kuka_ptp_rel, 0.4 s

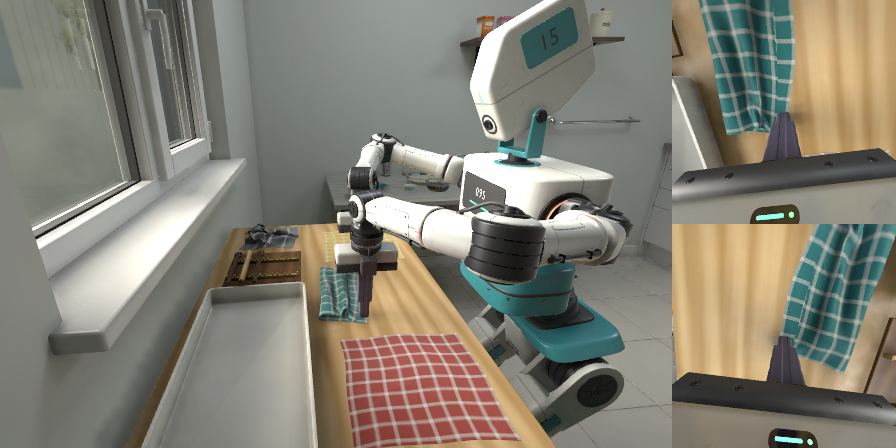R joints 106 33 -103 108 -76 77 -19, 420 -94 15, 0 9 -100, 100 1 0, 0. L joints 103 34 -100 103 -78 80 -22, 446 104 14, 1 -9 -100, -100 -1 0, 0. Torso joints 213. Base. Camera 561 803 485, -7 -94 -34, -100 8 -1

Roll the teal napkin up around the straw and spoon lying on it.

R: PTP_REL {A1 0.05, A2 0.33, A3 -0.03, A4 1.24, A5 -0.23, A6 -0.21, A7 0.91}
R: GRIP(1.7)
L: PTP_REL {A1 0.03, A2 0.33, A3 0.00, A4 1.57, A5 -0.25, A6 -0.22, A7 1.24}
L: GRIP(1.9)
